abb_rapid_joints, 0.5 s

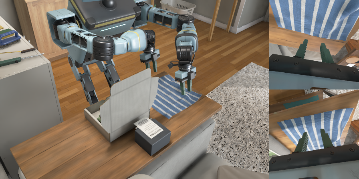R joints 126 -3 -97 102 76 -84 103, 417 103 92, 27 4 -96, -6 100 2, 38. L joints 121 23 -93 76 78 -77 57, 660 129 92, 27 -1 -96, -4 100 -2, 38. Torso joints 342. Base. Camera 1263 -703 866, -61 49 -62, 61 79 3
T_ROB_R: MoveAbsJ [125.7,-2.6,-97.1,102.2,76.4,-84.0,103.1], vmax, fine, tool0;
T_ROB_R: g_MoveTo 37.7;
T_ROB_L: MoveAbsJ [121.1,23.3,-93.0,76.0,77.8,-77.0,56.8], vmax, fine, tool0;
T_ROB_L: g_MoveTo 37.9;
Set_torso [341.8];
Set_base [0.0,0.0,0.0];

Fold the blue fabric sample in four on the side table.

T_ROB_R: MoveAbsJ [120.2,-6.5,-103.8,97.0,69.2,-80.6,104.3], vmax, fine, tool0;
T_ROB_L: MoveAbsJ [115.6,21.2,-95.7,72.7,71.6,-70.8,58.0], vmax, fine, tool0;
Set_torso [343.1];
Set_base [0.0,-0.1,0.0];
